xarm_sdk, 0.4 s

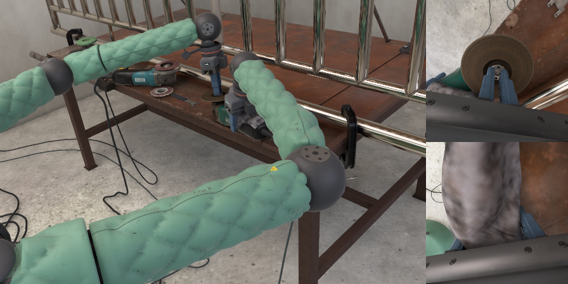R 901 67 36, 11 22 -97, 95 -30 4, 64. L 943 220 93, -3 -12 -99, 87 49 -9, 10. Camera 81 -756 678, 55 66 -51, 72 -68 -11
right.set_servo_cartesian([900.8, 66.5, 36.4, 177.5, -13.9, 73.2])
right.set_gripper_position(495)
left.set_servo_cartesian([943.4, 219.9, 92.6, -174.9, 5.1, 119.9])
left.set_gripper_position(77)

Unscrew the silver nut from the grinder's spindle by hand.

right.set_servo_cartesian([901.9, 66.3, 38.6, 177.0, -14.0, 73.1])
right.set_gripper_position(419)
left.set_servo_cartesian([943.7, 220.3, 96.8, -175.0, 5.2, 118.1])
